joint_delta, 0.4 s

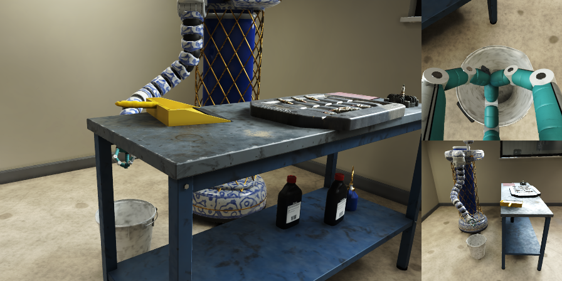R joints 1 -1 25 20 73 -14 91, 690 -393 481, 68 18 -71, -18 -90 -40, 0, tips 0 -10 132, 6 3 133, -7 4 132. Torso joints 433. Camera 2146 178 1031, -96 -12 -26, -13 99 3

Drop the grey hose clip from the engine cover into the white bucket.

R499500499500499500500501t500503498i494498496m505498496 T459
